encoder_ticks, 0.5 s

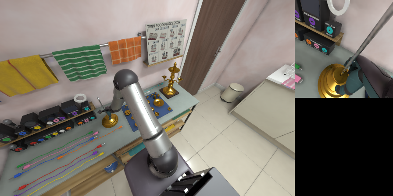R joints -4 52 9 100 -19 -10 30, 599 165 898, -3 29 -96, 100 5 -2, 45, tips 16 6 124, 15 88 125, 6 43 74, -10 41 65, -21 40 59. Torso joints 770. Base. Camera 11 114 1655, 58 -35 -74, -52 -86 0
2006,2639,2156,3191,1836,1929,2385,45,16,6,124,15,88,125,6,43,74,-10,41,65,-21,40,59,770,0,0,2048

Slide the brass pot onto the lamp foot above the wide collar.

2164,2596,2188,3243,1778,1924,2401,45,15,6,124,15,88,125,6,44,73,-10,40,66,-21,39,60,770,0,0,2048
